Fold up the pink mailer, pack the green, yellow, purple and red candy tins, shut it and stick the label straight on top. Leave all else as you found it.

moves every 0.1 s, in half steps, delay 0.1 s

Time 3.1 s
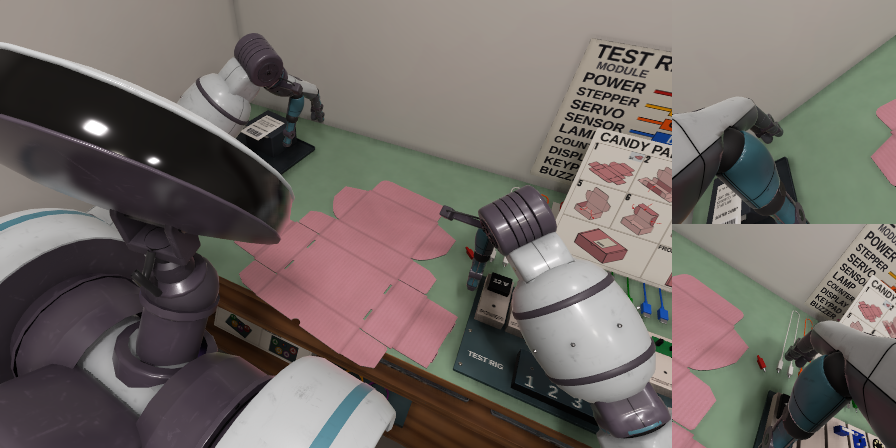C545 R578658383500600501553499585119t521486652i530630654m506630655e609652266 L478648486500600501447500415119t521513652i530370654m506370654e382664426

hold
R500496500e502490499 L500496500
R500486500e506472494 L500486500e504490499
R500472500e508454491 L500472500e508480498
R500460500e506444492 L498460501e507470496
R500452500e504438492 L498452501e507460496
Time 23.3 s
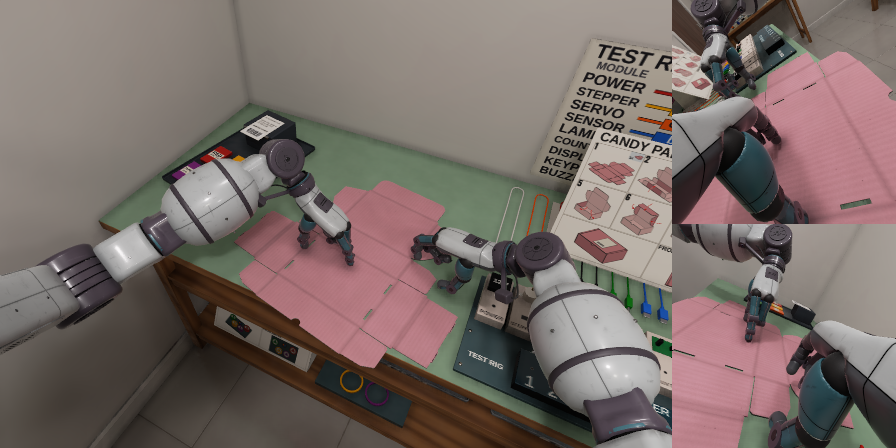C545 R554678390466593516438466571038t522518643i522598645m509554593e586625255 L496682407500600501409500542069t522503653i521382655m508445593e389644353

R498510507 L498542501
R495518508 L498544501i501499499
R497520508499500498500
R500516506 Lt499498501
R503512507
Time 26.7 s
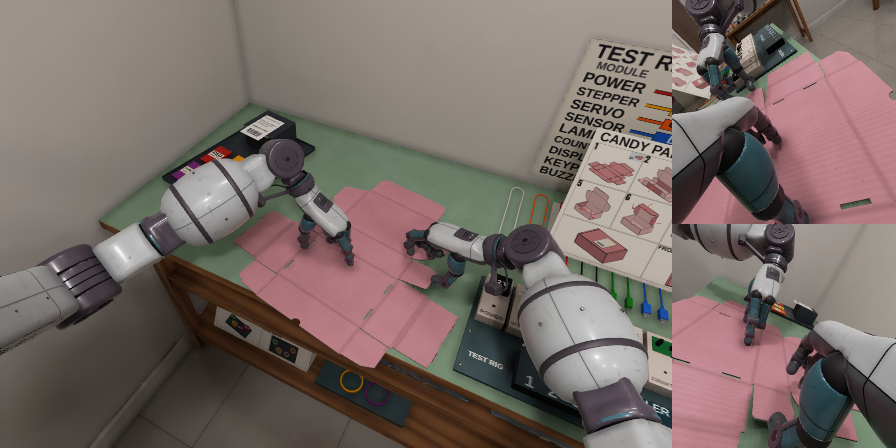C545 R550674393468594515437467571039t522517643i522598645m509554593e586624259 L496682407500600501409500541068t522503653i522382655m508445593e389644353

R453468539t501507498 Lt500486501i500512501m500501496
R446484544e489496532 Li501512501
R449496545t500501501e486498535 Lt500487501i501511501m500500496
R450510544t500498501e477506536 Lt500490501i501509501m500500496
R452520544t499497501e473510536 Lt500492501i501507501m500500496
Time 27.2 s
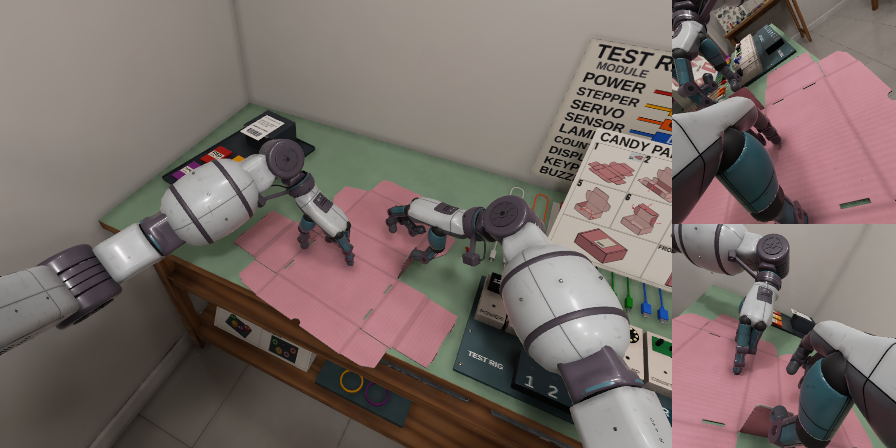C545 R537666402468593515438467571033t523523641i522598645m509554593e582622268 L496682407500600501409500542068t522502653i521382655m508446588e389644353

R457536538t499497501 Lt500494501i501506501m500500496
R461546534t499497501 Lt500495501i501504501
R467552532t500497501 Lt499496501i500503501
R474554527t500497501 Lt499497501m500500501
R487538516t500497501 Li500502500m500500503
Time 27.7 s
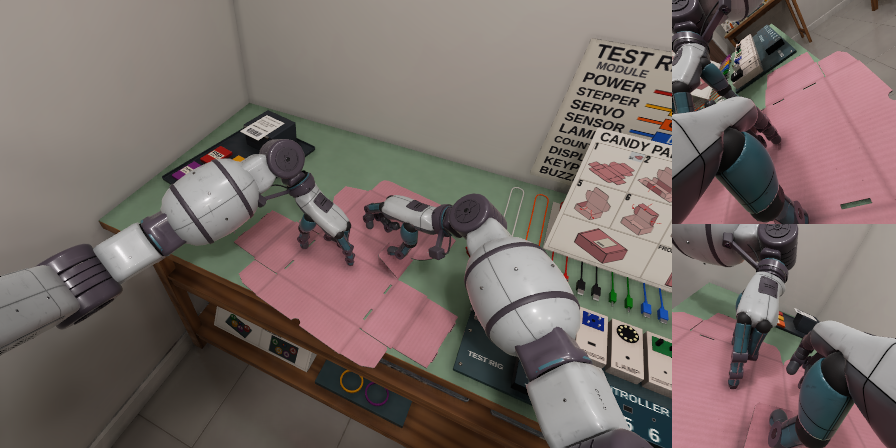C545 R526676410467593515438466571037t522519643i522598645m509554593e574627276 L496682407500600501409500542069t522503653i521382655m508446583e389644353

R497516508 Lt499496500i500503500m500500504
Lt500492501i501507501m500500501
Lt500491501m500499497
Lt500493501i501505501m500500496
Lt499494501i500504501m500500497
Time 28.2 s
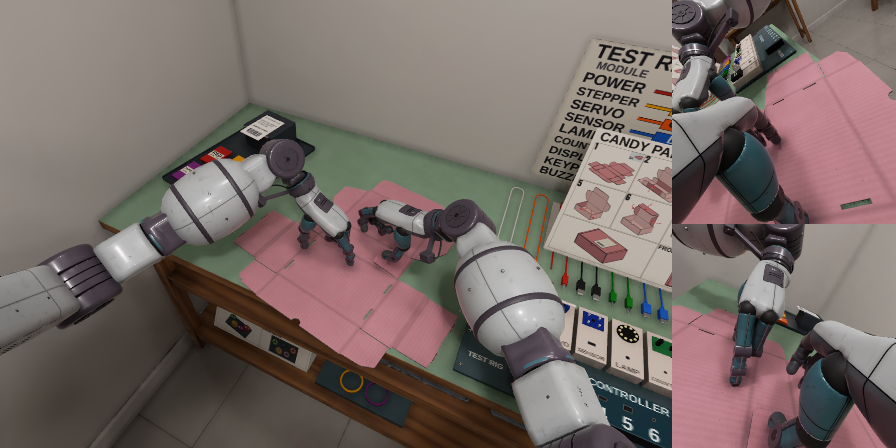C545 R524678411467593516438466571039t522517643i522598645m509554593e573628276 L496682407500600501409500542069t522503653i521382655m508445584e389644353

R503508507 Lt499496501i500503501m501500500
R504512509 Li500502500m500500502
R504512511 Lm500500504
Rt499500500 Lt500494501i501505501
Lm500500499
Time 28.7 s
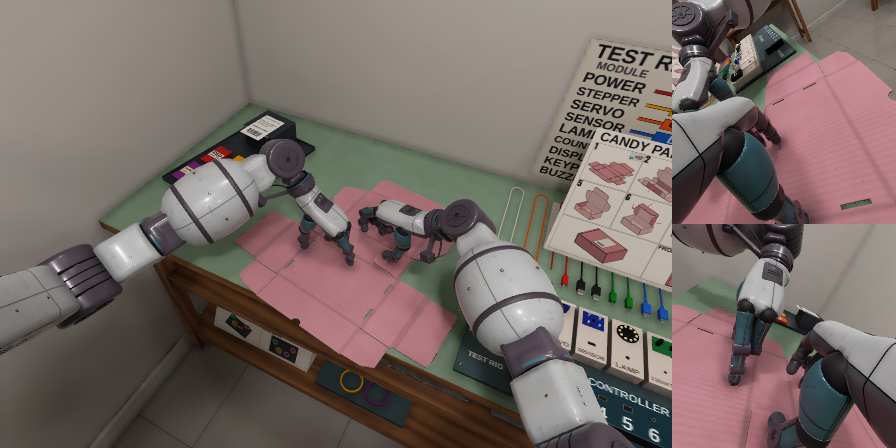C545 R525679412467593516438466571039t523517643i522598645m509554593e572628277 L496682407500600501409500542069t522503653i521382654m509446585e389644353

Lt500495500i501504501
Lm500500498
R505504502 Lt500492501i501506501m500500499
R520484490499500498500 Lt499493501i500505501m500499498
R536466478t499500500e537476473 Lt499495501i500504501m500500499
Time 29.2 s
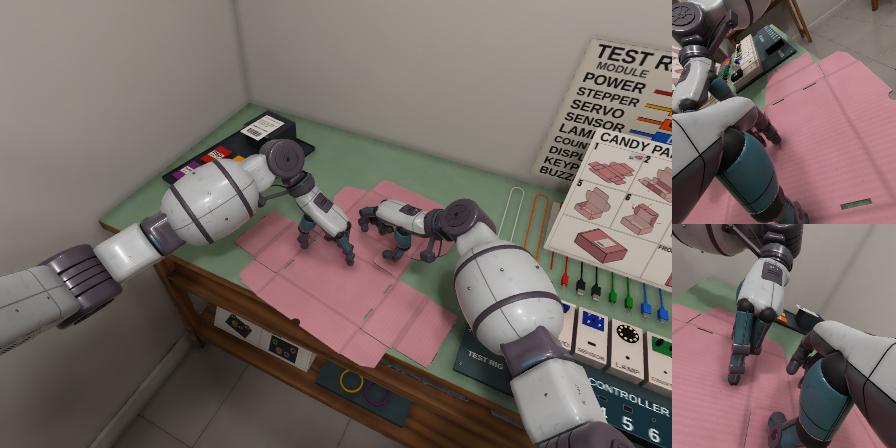C545 R525678411468593516438466571039t522517643i522598645m509554593e574627276 L496682407500600501409500542069t522503653i521382655m509445584e389644353

R548464469 Lt499496501i500503501m500500501
R553476465t500501500 Li500502500m500501503
R553488465t501500500 Lt499497500m500500503
R544482464498500501500 Lt500495500i501503500m500500503
R519458461498506501500e542476448 Lm500500501
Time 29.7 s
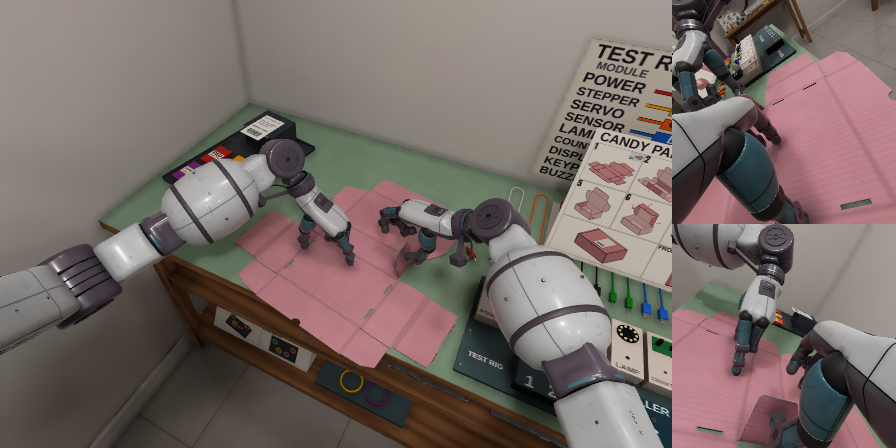C545 R538669401469594516438467571038t522518643i522598645m509554593e584623264 L496682407500600501409500542069t522503653i521382654m509446585e389644353

R495444459499516498500e549466437 Lt499496501i500502501
R470462460503526497500e543472432 Lm500500501
R452484463505532496500 Lt499497501i500502501
R448498464504532499500 Li500501500m500500502
R450498470504530500500 Lm500500502
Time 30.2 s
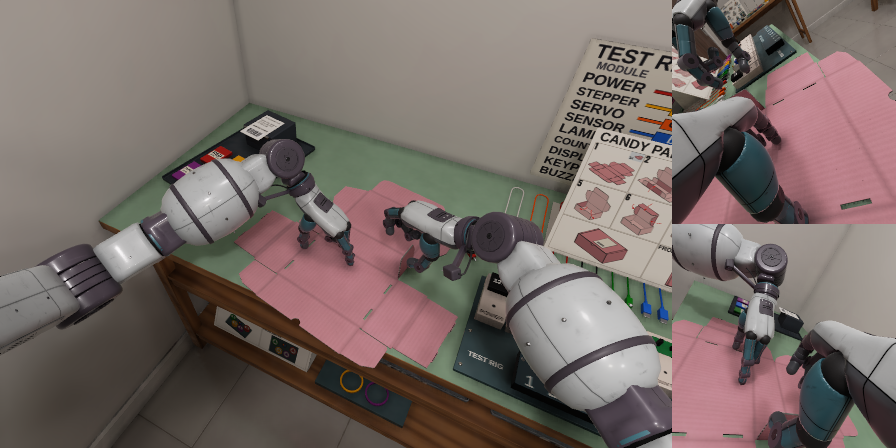C545 R532658389476594525453467582038t522518643i522598645m509554593e595616247 L496682407500600501409500542069t522503653i521383655m509446587e389644353

R451500472504528499500 Lt500498500m500500502
R448500470505528496500 Lm500500502
R448500470505532496500
R446500469506534498500
R445498467505536496500 Lm500500501
